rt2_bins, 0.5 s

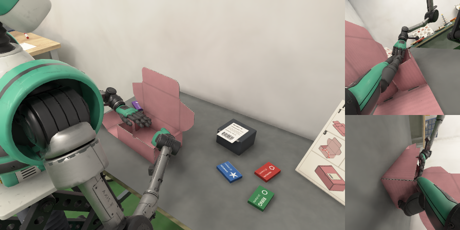R 448 -101 816, 67 2 -74, -1 100 1, 10, tips 14 37 122, 21 62 125, 4 62 124, -13 59 122, -27 62 109. L 429 101 792, -12 -56 -82, -7 83 -55, 28, tips 51 -105 74, 26 -143 97, 4 -153 102, -18 -145 98, -39 -121 87. Base. Camera -119 -643 1510, 61 56 -56, 68 -73 0

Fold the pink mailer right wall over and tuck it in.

0 128 128 121 128 128 128 255 128 128 127 128 128 128 128 128 128 128 128 128 128 128 128 128 128 128 128 128 128 179 128 128 128 128 128 128 128 128 128 128 128 128 127 126 126 128 128 128
